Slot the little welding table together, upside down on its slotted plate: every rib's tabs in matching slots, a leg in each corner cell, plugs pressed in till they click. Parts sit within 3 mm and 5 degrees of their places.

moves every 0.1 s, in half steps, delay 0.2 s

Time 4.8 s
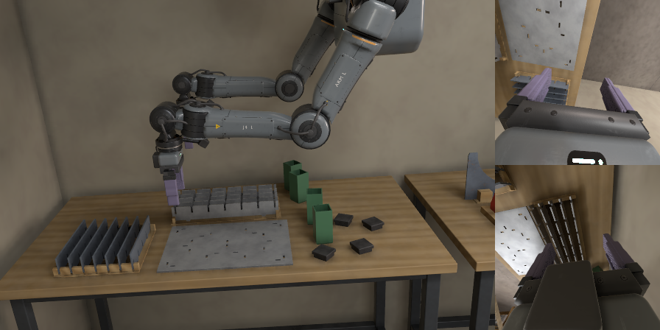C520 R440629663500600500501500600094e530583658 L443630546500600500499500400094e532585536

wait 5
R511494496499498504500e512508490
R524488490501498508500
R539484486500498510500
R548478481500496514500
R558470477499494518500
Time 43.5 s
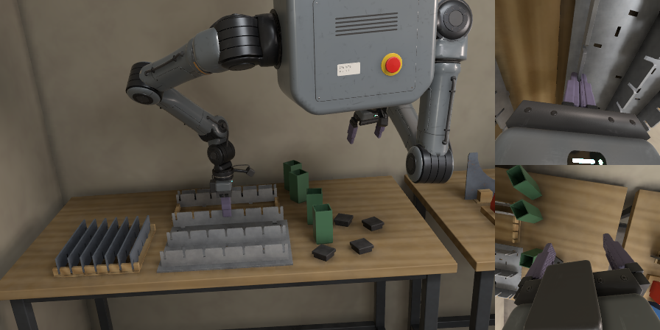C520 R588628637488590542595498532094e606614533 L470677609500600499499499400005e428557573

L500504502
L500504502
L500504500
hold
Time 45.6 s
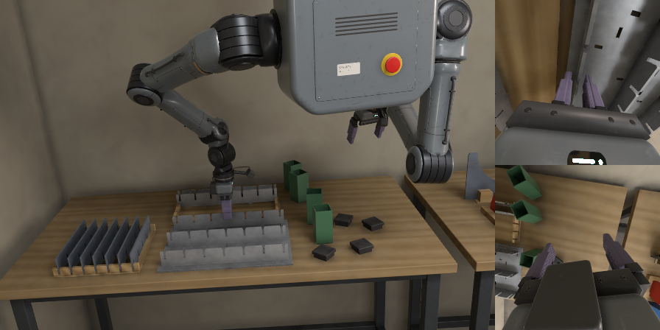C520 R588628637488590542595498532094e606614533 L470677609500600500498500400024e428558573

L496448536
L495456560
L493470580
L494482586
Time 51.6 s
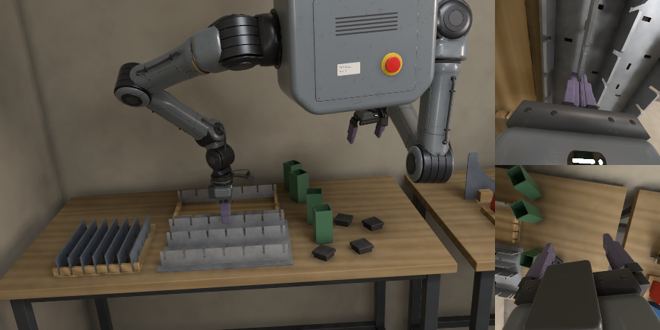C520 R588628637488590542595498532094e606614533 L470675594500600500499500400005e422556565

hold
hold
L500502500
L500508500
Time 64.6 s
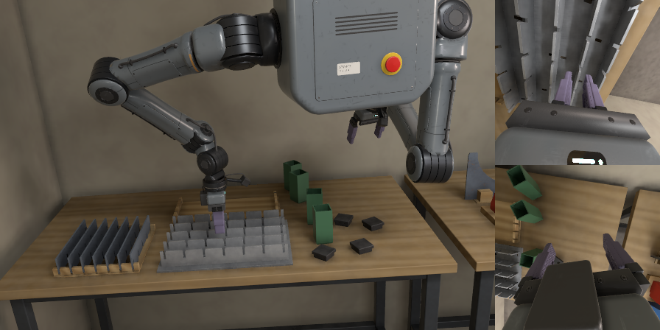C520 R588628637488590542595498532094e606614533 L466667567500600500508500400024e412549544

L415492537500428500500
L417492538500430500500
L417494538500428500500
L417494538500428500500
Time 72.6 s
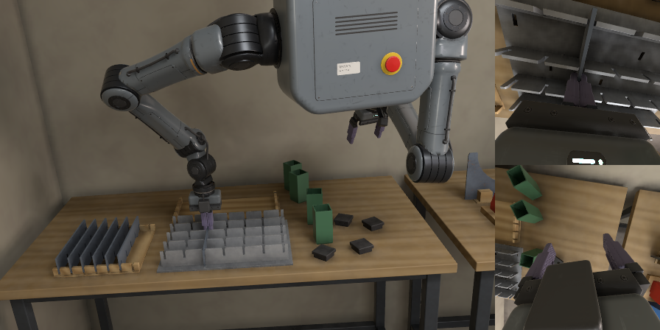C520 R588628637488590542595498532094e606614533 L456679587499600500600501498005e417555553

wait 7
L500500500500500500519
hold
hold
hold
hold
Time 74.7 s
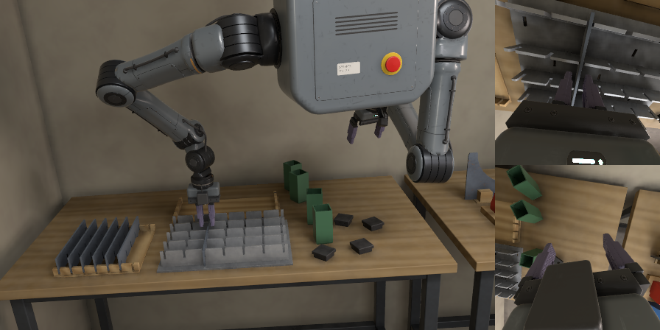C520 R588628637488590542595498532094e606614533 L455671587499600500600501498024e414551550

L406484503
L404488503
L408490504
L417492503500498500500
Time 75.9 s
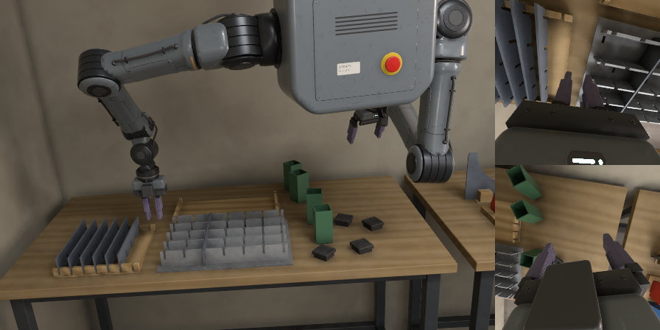C520 R588628637488590542595498532094e606614533 L415665588499600500600501499024e409543536

hold
L498500502
L489500502
L478500501
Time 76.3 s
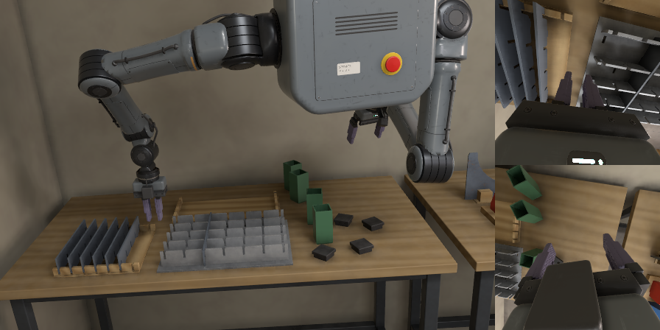C520 R588628637488590542595498532094e606614533 L415666588499600500600501499024e410543536

L464500500
L451502500e499494504
L441504503
L433508504
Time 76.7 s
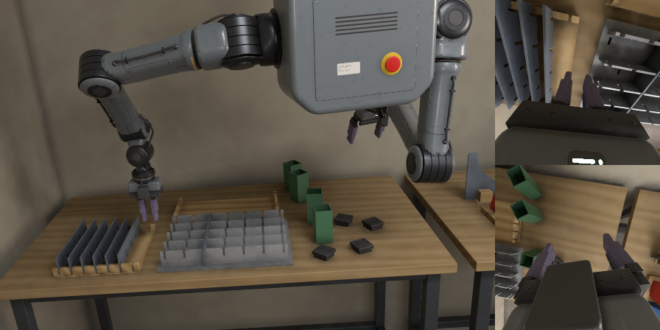C520 R588628637488590542595498532094e606614533 L410666588499600500600501499024e410543536

L443524501
L462540500
L482546499
L494540499
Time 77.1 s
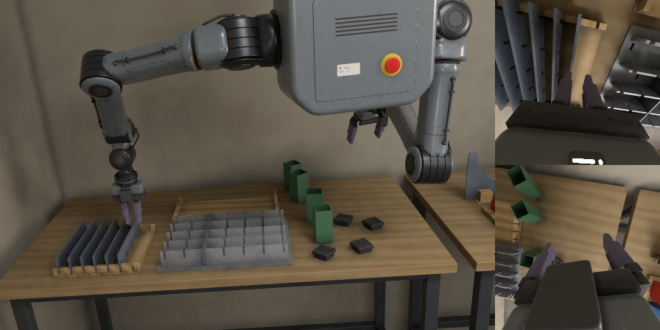C520 R588628637488590542595498532094e605614533 L397668589499600500600501499024e410544539

L500528500502500500500
L500518500
L500510500500500500500
hold
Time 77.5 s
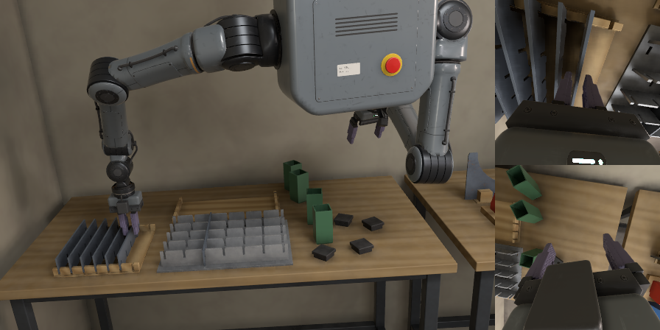C520 R588628637488590542595498532094e606614533 L395677589500600500600500499024e412549544

L500502502
hold
hold
hold
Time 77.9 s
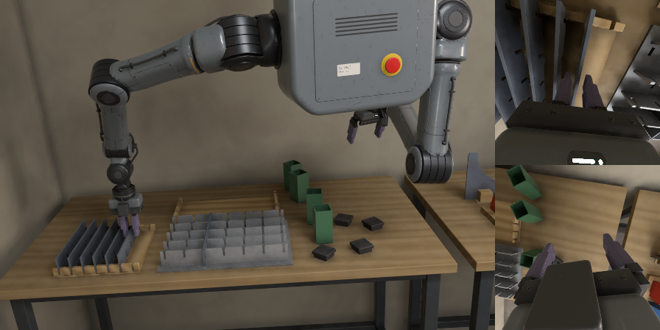C520 R588628637488590542595498532094e605614533 L395679589500600500600500499024e412550545

L500498500500500500476
hold
L500500500
hold
hold
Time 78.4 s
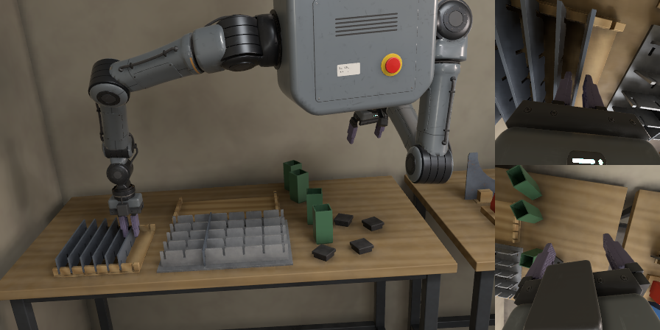C520 R588628637488590542595498532094e605614533 L394678589500600500600500499022e412550544

hold
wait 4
L500486500
L500470500
L502452500
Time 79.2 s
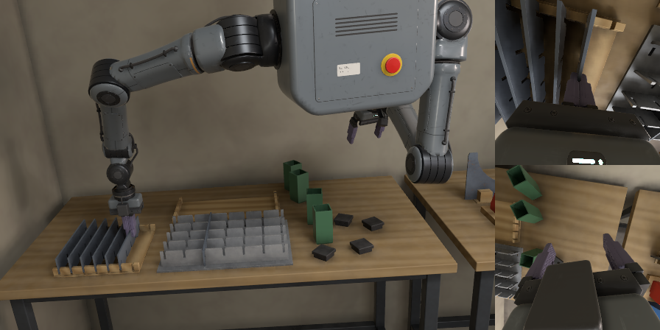C520 R588628637488590542595498532094e605614533 L394678589500600500600500499005e412550544

L510442500
L535444499
L563452498
L587466498
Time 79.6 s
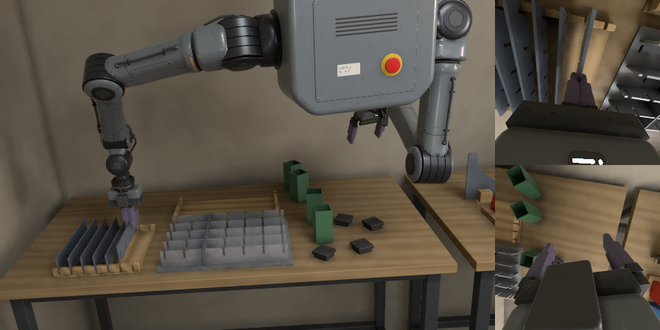C520 R588628637488590542595498532094e605614533 L396670589500600501600500499005e410545539

L598478497
L602484498e500494502
L604488496e502496514
L604492498
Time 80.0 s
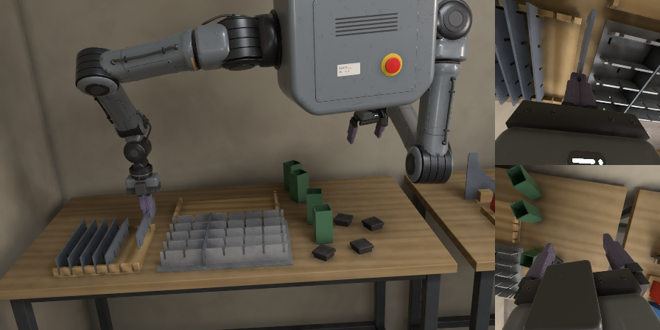C520 R588628637488590542595498532094e605614533 L413662588499600501600501499005e409542534

L604494496
L602492496
L602492496
L604494498
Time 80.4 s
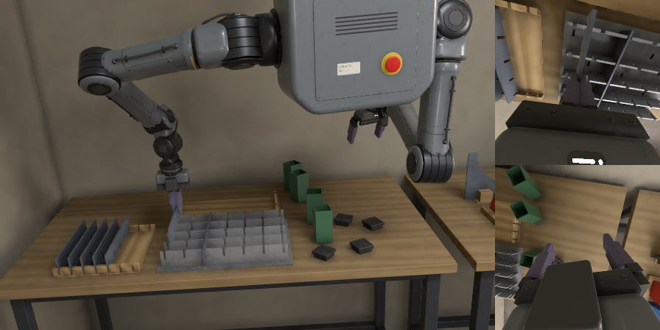C520 R589628637488590542595498532094e606614533 L436660588499600501600501499005e410542538

L604494496
L604494496498502500500e524522567
L600492498e531522574
L591494498e534524568
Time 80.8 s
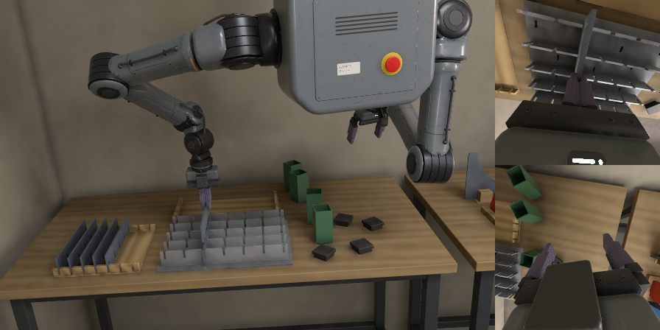C520 R588628637488590542595498532094e606614533 L459659587500600501600500499005e413547548

L579498498e535526560
L557510497e531524545
L537522498e524524530
L516522499e514516514
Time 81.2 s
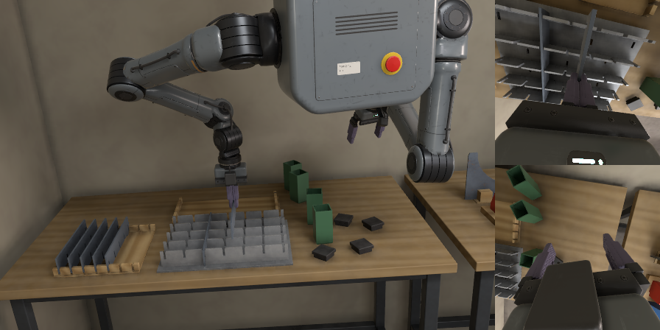C520 R589628637488590542595498532094e606614533 L480659587500600501600500499005e420552563

L504514501e505508505
L500506500e502504500
L498502500e500500500
hold
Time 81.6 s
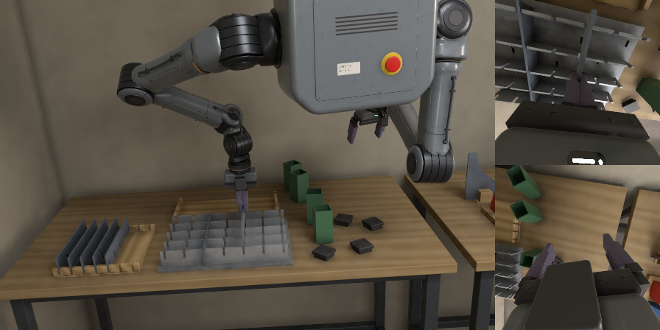C520 R588628637488590542595498532094e606614533 L485663587500600500600500498005e423556567

hold
L500498500
hold
hold
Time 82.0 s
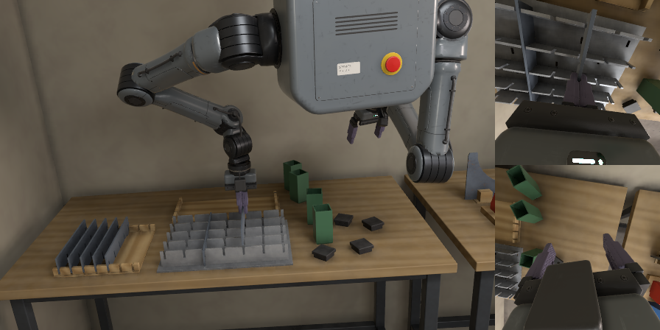C520 R588628637488590542595498532094e606614533 L485664587500600500600500498005e423557567

L500504502
L499512504
L500518502
L500520500
L498524498
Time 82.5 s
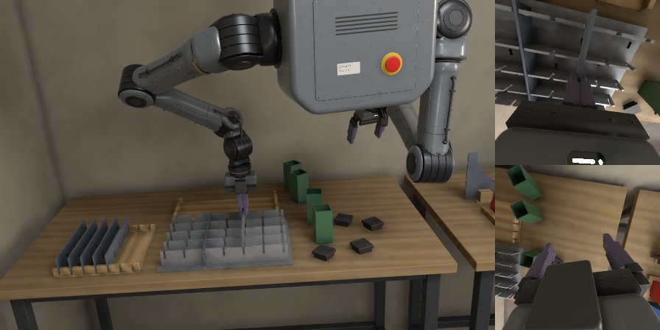C520 R588628637488590542595498532094e606614533 L484666587500600500600500498005e424558567

L500526500
L500524500
L500522500
L498520500
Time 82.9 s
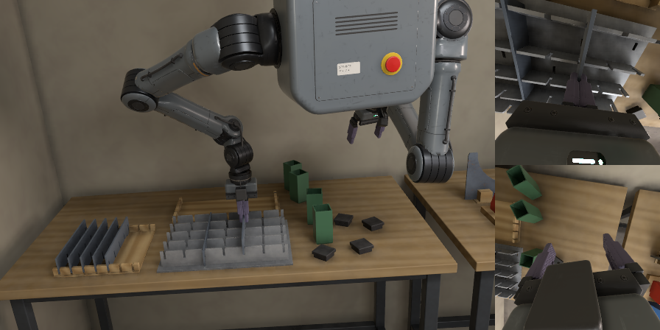C520 R588628637488590542595498532094e606614533 L484672587500600500600500498005e425561567

L500518500
L500514500
L500510500
L500510500
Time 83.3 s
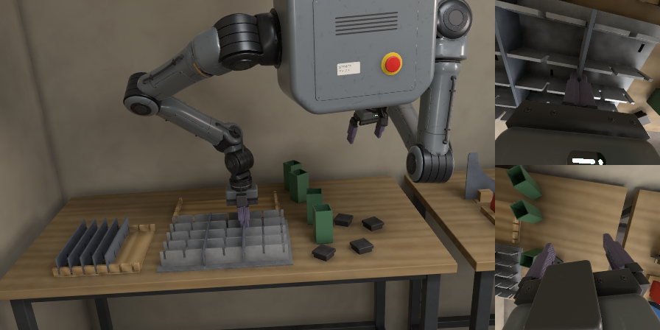C520 R588628637488590542595498532094e606614533 L484677587500600500600500498005e427563567

L500508500
L500504500
hold
hold
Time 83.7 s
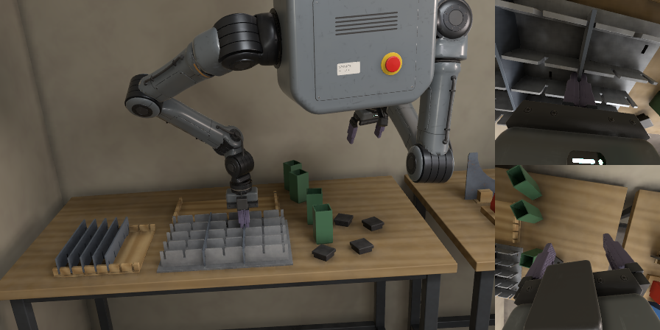C520 R588628637488590542595498532094e606614533 L484679587500600500600500498005e427565567

L500498500
hold
hold
hold
L500500500500500500519
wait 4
